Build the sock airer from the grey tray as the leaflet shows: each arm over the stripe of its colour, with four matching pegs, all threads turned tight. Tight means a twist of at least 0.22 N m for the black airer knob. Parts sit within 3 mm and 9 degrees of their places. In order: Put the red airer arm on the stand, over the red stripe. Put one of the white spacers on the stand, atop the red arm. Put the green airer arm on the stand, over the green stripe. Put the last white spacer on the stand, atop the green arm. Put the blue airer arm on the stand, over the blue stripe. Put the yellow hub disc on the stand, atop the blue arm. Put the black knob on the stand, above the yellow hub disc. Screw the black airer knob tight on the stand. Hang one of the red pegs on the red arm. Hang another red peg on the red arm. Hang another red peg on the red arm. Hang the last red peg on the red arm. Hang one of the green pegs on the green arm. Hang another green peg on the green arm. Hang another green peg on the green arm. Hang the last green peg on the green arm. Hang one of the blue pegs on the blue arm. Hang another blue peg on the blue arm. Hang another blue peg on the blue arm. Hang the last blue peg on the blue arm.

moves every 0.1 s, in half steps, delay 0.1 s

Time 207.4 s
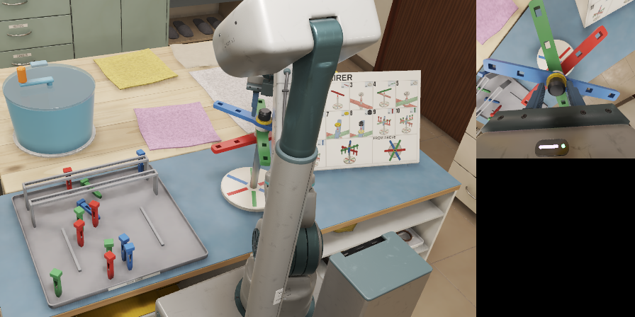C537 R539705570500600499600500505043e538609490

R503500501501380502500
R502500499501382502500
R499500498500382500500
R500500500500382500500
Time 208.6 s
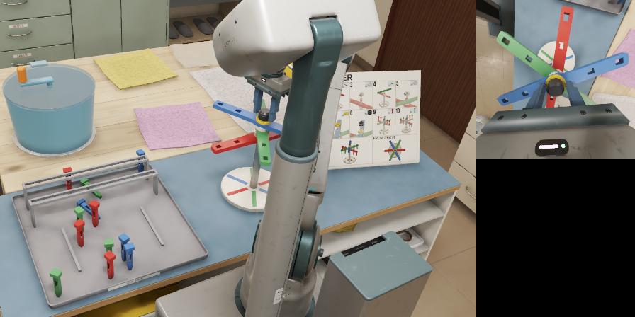C537 R539705570500600500421500561043e553610491

R500500500500488500494
hold
R499500498500500500494
hold
R500500500500504500494
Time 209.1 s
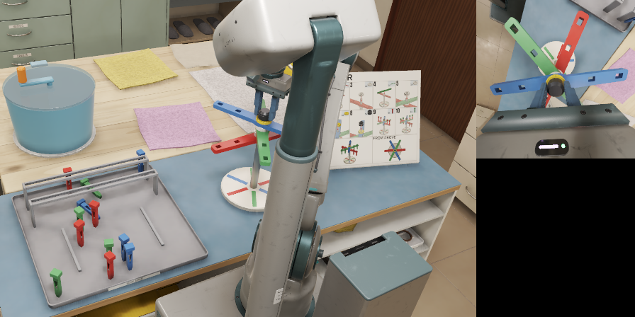C537 R539705570501600500415501553033e553610491

R499500498500526500500
R499500498500554500500
R499500498500586500500
R499500498500606500500
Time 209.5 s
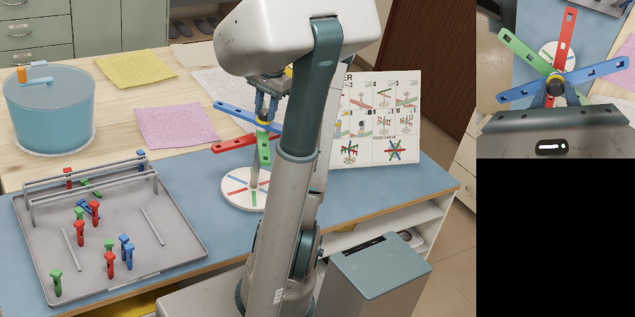C537 R539705570500600500438500579033e551610490

R499500498500616500500
R499500498500620500500
R499500498500620500500
R499500498499620498500
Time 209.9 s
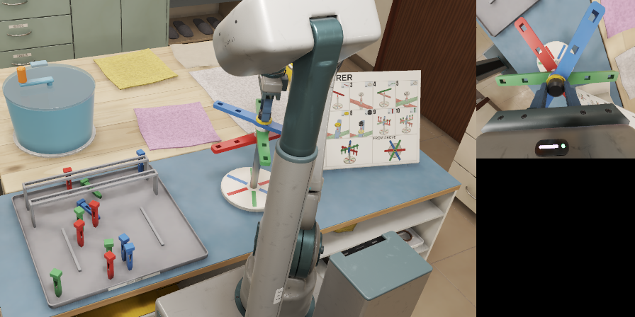C537 R539705571500600500517500599033e546609490

R499500498499620498500
R498500497499620498500
R498500497499620498500
R498500497499620498500
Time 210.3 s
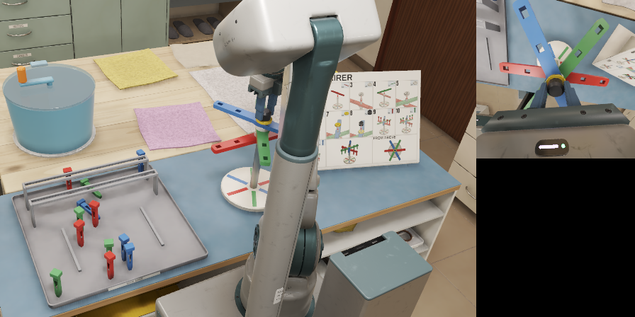C537 R539705571500600500585500553033e541609490

R498502497499620498500
R498502497499620498500
R497502495499620498500
R495502496499620498500
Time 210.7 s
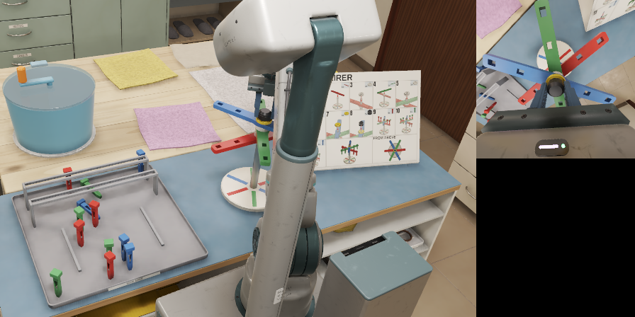C537 R540705571500600500598500481033e537609490

R495502496497620499500
R495502496497618499500
R495502496497618499500
R495502496496620498500
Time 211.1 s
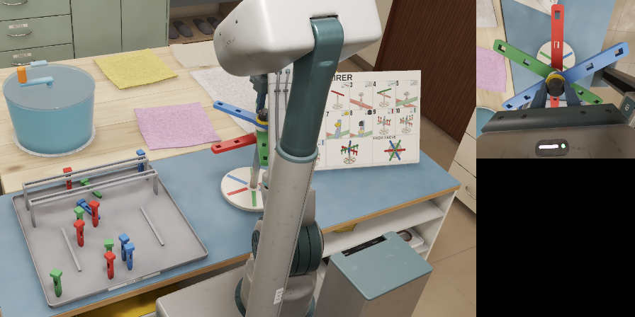C537 R540705571500600501542501409033e531610490

R495502496496620498500
R493502497496620501500
R493504497496620501500
R493504497496616501500
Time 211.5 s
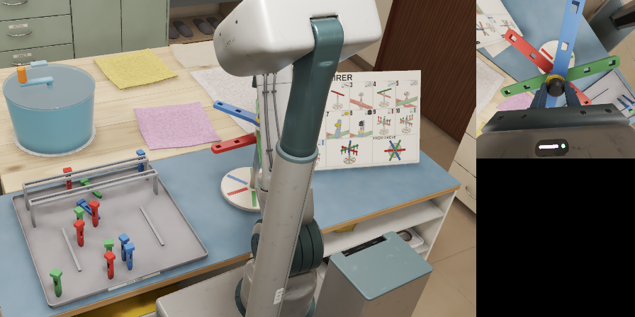C537 R540705571500600501460501408033e525611490

R493504497496596501500
R494504499497570502500
R494504499498538501500
R496504498498516501500
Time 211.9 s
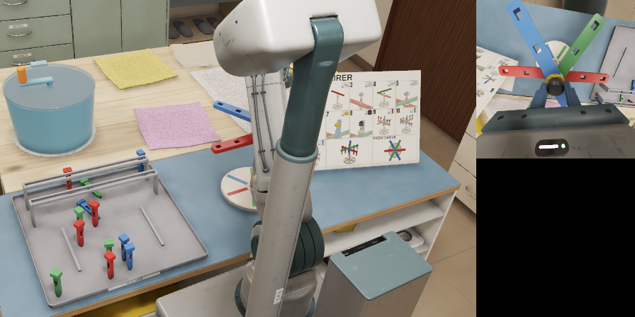C537 R540705571500600501421501439033e521612491

hold
hold
R497504495498502501511
hold
hold
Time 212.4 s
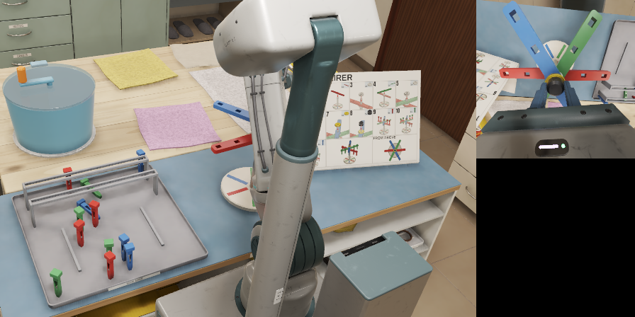C537 R539705570500600500420500440044e521612491

hold
hold
hold
hold
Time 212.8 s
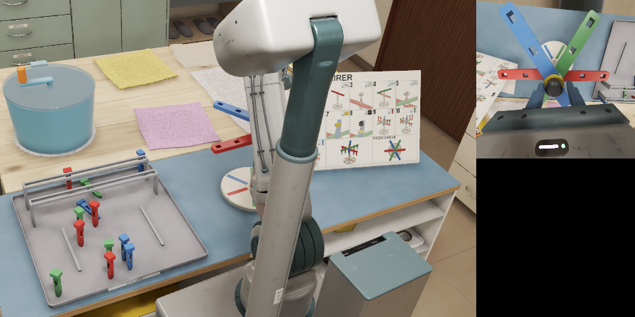C537 R539705570500600500420500441044e521612491

R500480500
R500462500500498500500
R500448500500494500500
R499450498500492500487
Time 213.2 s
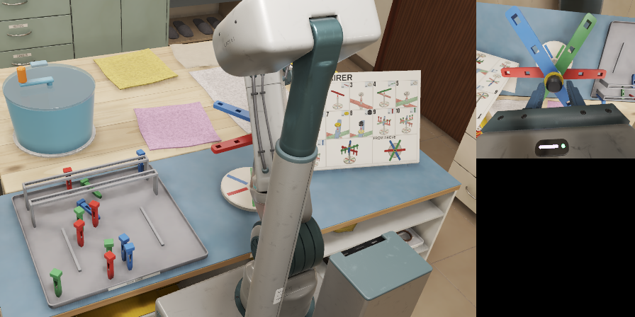C537 R539699570500600500421500439044e521611489

R490464495500488500500
R476480489500480500500
R455498479500468500500
R438512471502456499500
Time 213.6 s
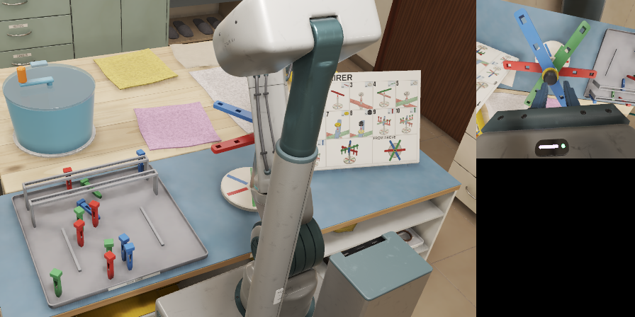C537 R534694568500600500430500429031e522609485

R415526462503442501500
R401538455503434501500
R391546450502428499500
R388552449503426498500
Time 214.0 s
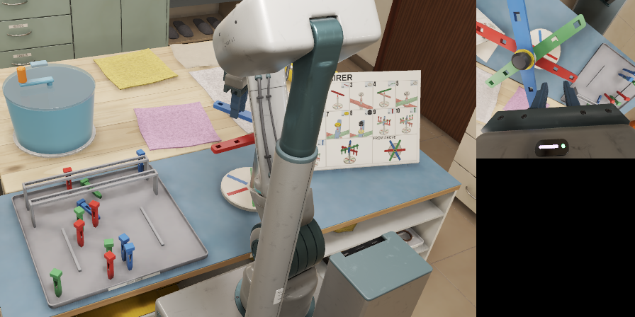C537 R518700561500600502462501408031e520606480

R387556447502426499500
R390558448500428500500
R390560448500430500500
R390560448500430500500
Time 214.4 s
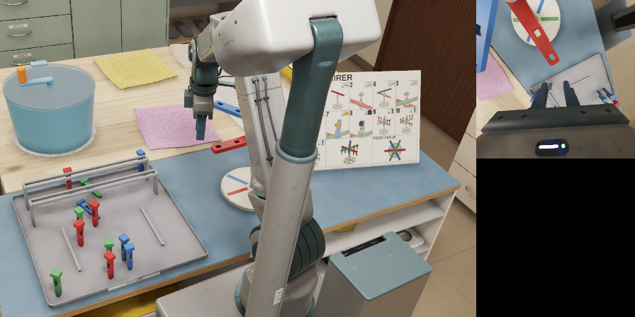C537 R495712550500600502514502401031e515606476

R390558448500432500500
R390558448500434500500
R388556449500436500500
R387556447500440500500
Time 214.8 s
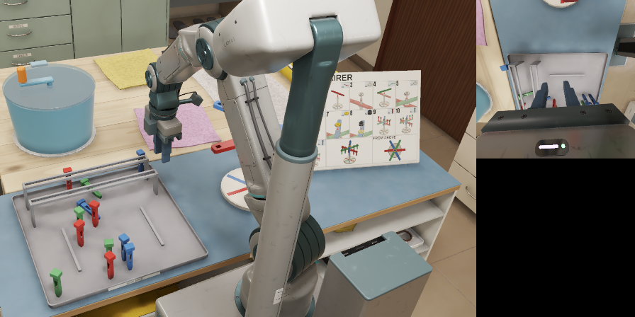C537 R469725538500600502563502423031e504611477

R387554447500444500500
R390552448500448500500
R397544453500458500500
R408536458500468500500
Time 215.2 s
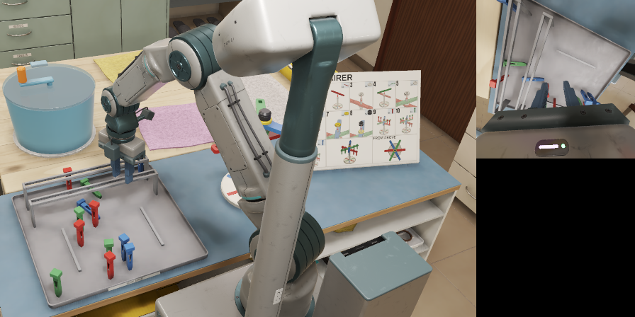C537 R446736528500600502587501451031e492619478

R428524466500482500500
R448516475500490500500
R472508487
hold
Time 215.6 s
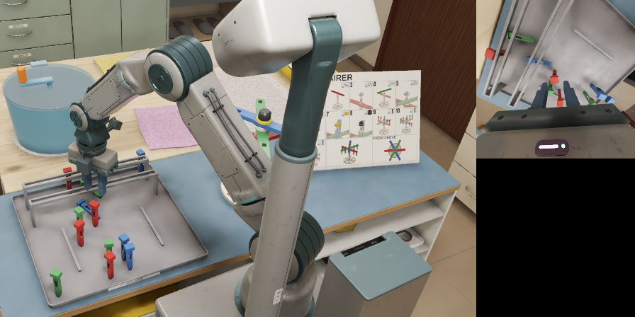C537 R434740522501600502591500459031e485623477

R498500501
hold
hold
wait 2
R500516500
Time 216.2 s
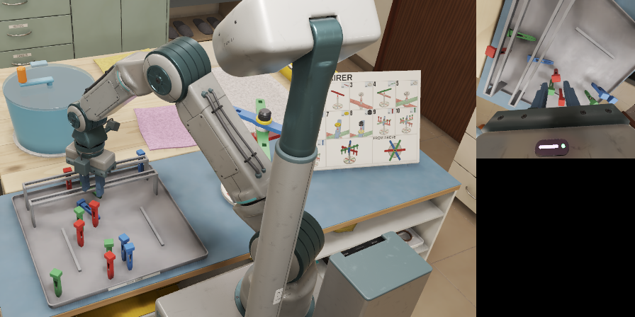C537 R434740522500600502591501459031e485623477

R500534500e493516514
R503544501
R501542502
R503534501
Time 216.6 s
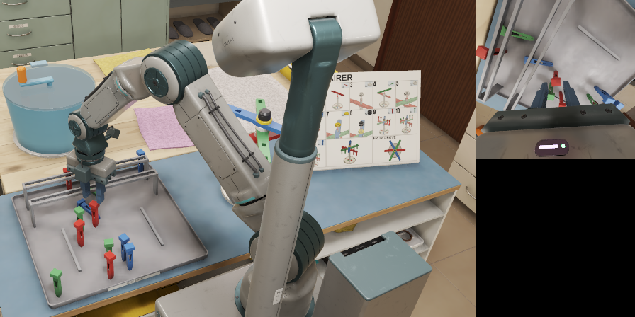C537 R434748522500600502591501459031e483627480

R500526500
R500514500
R500506500
hold
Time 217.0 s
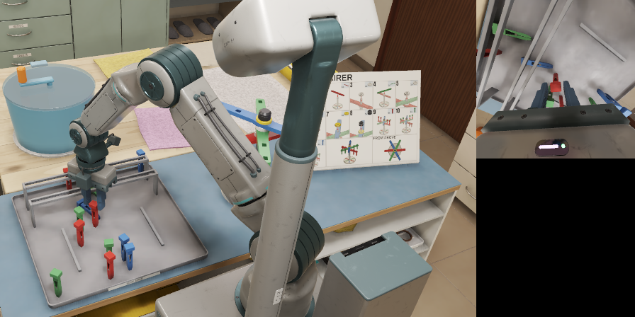C537 R434751522500600502591501459031e481629481

hold
hold
R500500500500500500469
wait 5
R508480505500496500500
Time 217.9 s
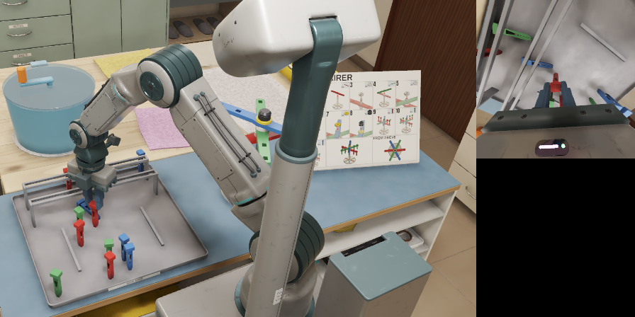C537 R434751522500600502591501459021e481629481

R517460508500492500500
R531444515500486500500
R546440520500480500500
R567430530500474500500
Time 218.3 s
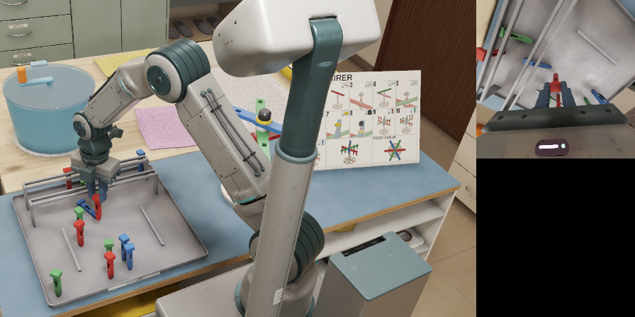C537 R438743524500600502594501466021e489622481

R586424537497468499500
R598418544497464499500
R602418546500464500500
R603418545500464500500
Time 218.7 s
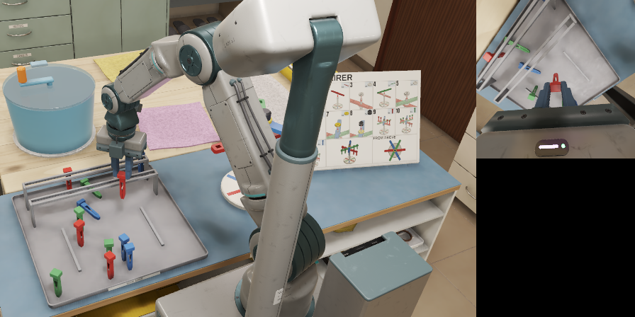C537 R456727532499600502599501488021e506612480

R605420544499464498500
R606422545499462498500
R606422545500464500500
R609426546500464500500
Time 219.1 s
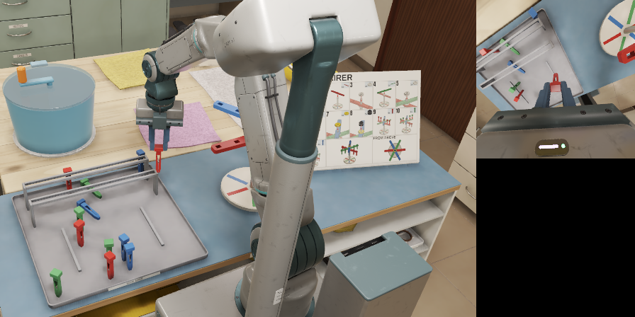C537 R478711542499600501599501515021e521605477

R611432549502464499500
R615444551501466497500
R618456552499468498500
R612478551500472500500
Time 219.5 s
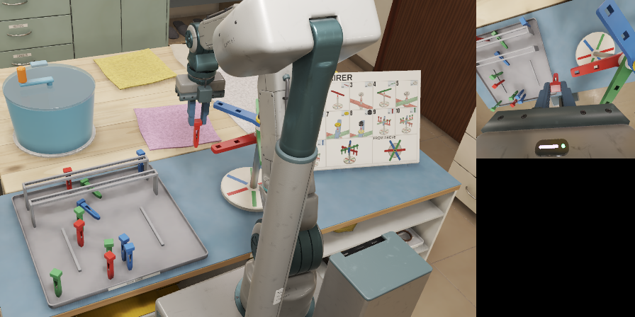C537 R501698552499600501592500538021e531602475

R602498546500478500500
R578516532500488500500
R553520523
R527516511502498499500
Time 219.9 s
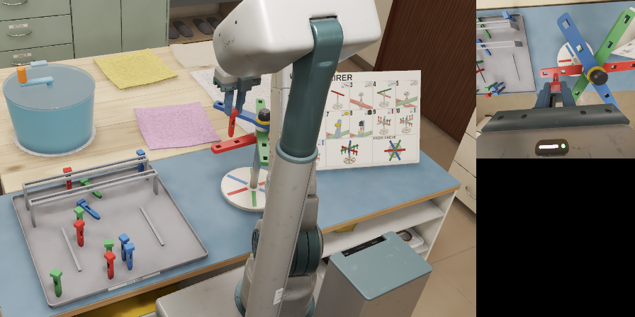C537 R520698560499600501587501550021e535604479

R509508506
R501502502
hold
hold
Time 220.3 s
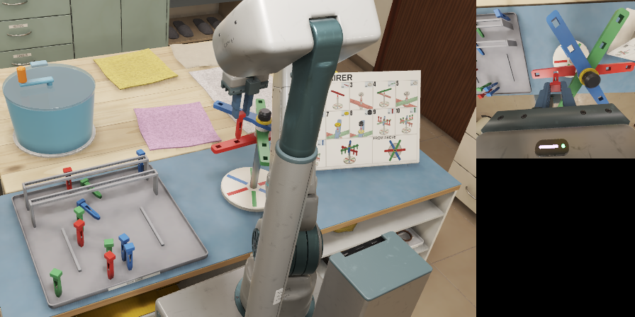C537 R523699561499600502586500551021e535604480

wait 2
R500508500498500501500
R499516503
R499520503
R498518501
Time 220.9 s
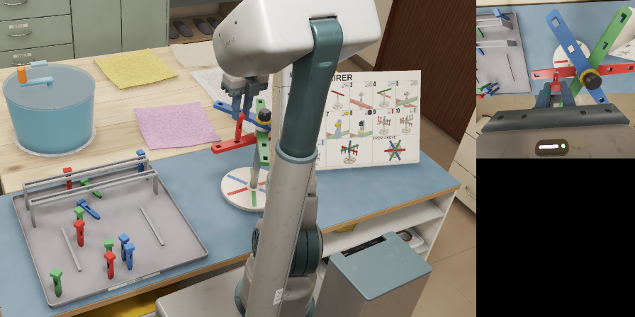C537 R523702561499600501586501551021e535605482

R499518498
R500520500
R500532500
R500544500
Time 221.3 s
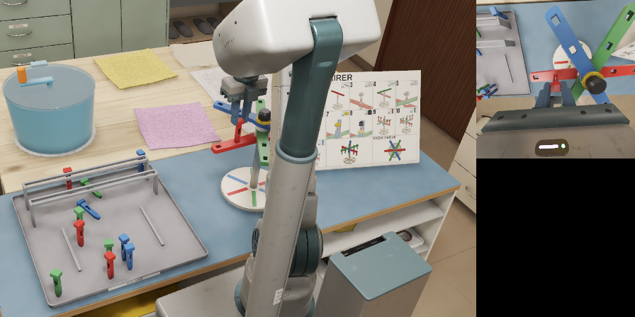C537 R522706561499600501586501551021e535606483

R500554500
R500556500501500502500
R500548500
R500534500
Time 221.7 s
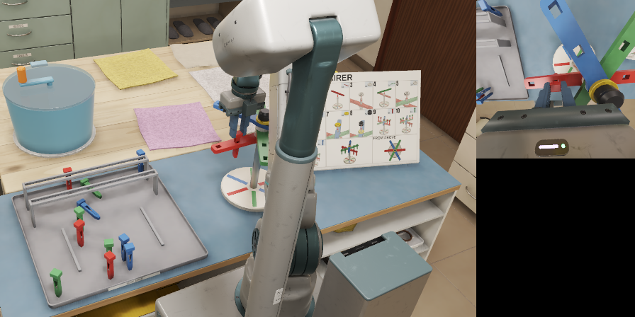C537 R522717561498600501586501551021e535608488

R500518500
hold
hold
R500502500500500500511
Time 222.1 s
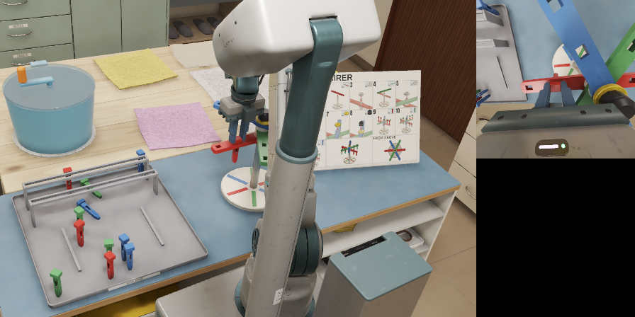C537 R522719561498600501586501551021e534609489

hold
R500500500
hold
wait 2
R500482500
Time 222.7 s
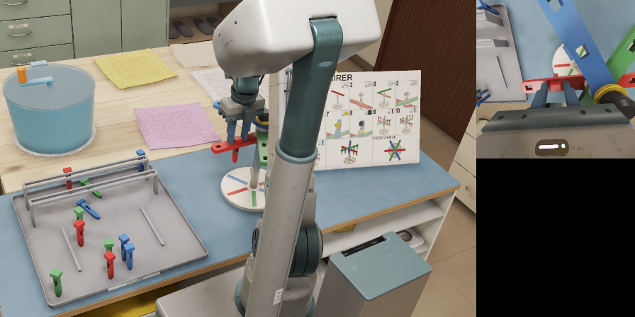C537 R522720561498600501586501551032e534609489

R500464500
R498462497
R493476490500498500500
R479490475497496499500
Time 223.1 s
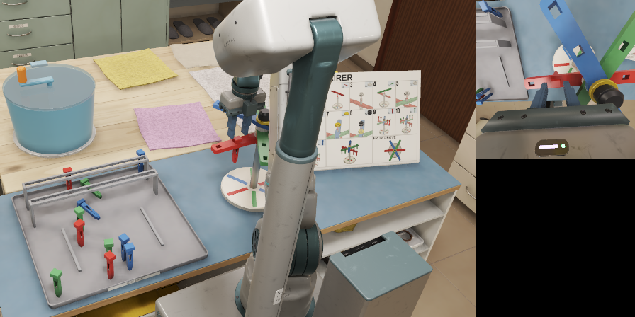C537 R522714561498600502586501551032e535607486

R462498456499494498495
R440506430500490500500
R424516409500486500500
R414522398500486500500
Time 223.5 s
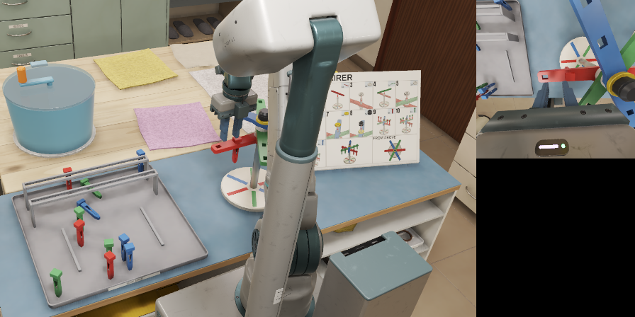C537 R513714550498600501583501555027e532603478

R410524396500486500500
R409526394500486500500
R409528394500484500500
R410530396500484500500
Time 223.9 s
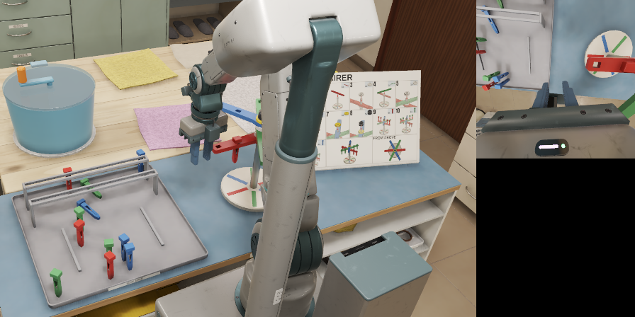C537 R496718531498600501578500563027e528601471

R410532396500486500500
R412534398499486498500
R412536398499488498500
R411540400500488500500
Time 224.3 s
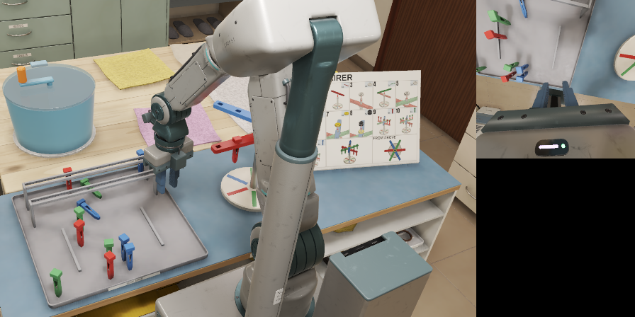C537 R478725510499600501571500571027e521601467

R414542401498490501500
R418544408498492501500
R426544419500494500500
R445538438
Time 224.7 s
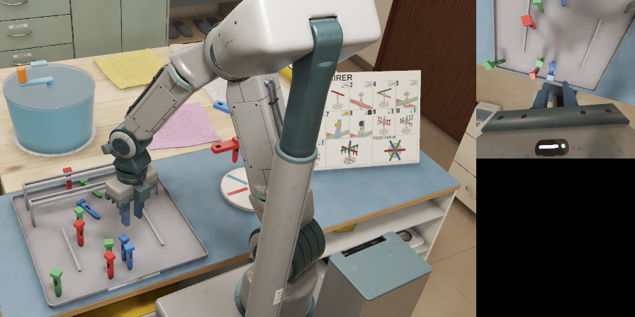C537 R458735487499600501565500576027e505606466

R462528456
R479514478499498503500
R493506493
hold
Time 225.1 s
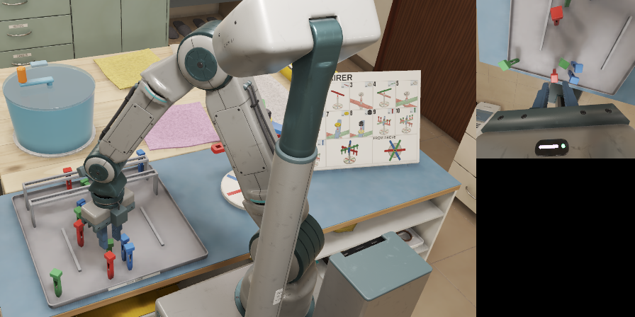C537 R451740480499600501564500577027e500608465

R502500499
hold
hold
hold
R498516501500506500500
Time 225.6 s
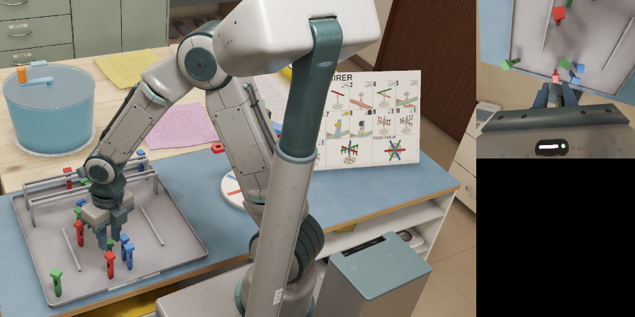C537 R451740479499600501564500577027e500608465

R498532501500510500500
R497544499500508500500
R498542501500506500500
R500536500
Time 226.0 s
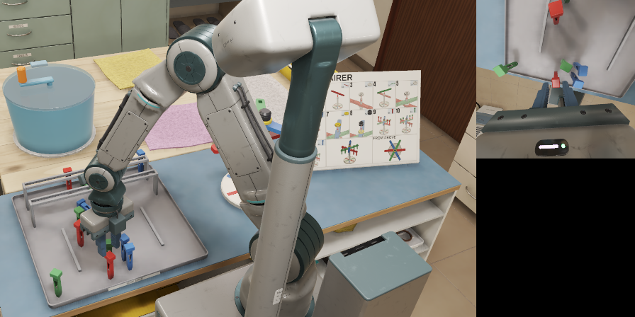C537 R450748479499600501568500573027e494612467

R500526500500502500500
R500514500
hold
hold
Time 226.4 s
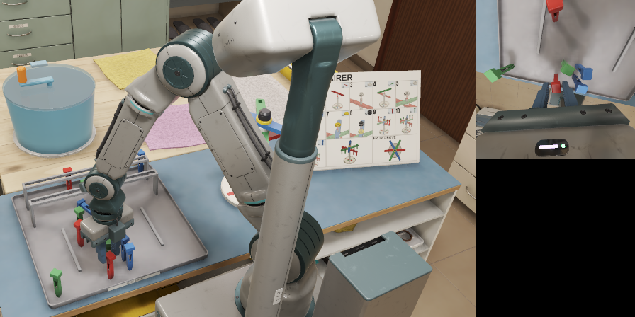C537 R450751479499600501569500573027e491614467

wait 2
R502500499500500500473
hold
R500500500
hold
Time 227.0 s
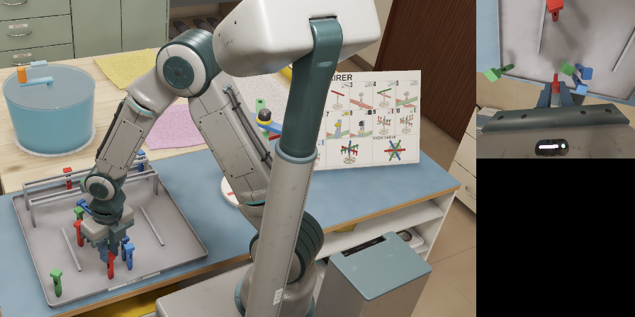C537 R450751479499600501569500573017e491614467

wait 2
R501480502
R501454504500498500500
R501424509
R502402513500498500500
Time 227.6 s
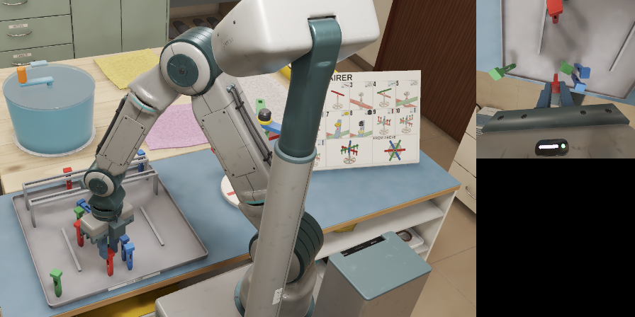C537 R450745480499600501568500573017e497610466

R504384517499498498500
R505376518501496497500
R508376523501498497500
R512382530501502497500
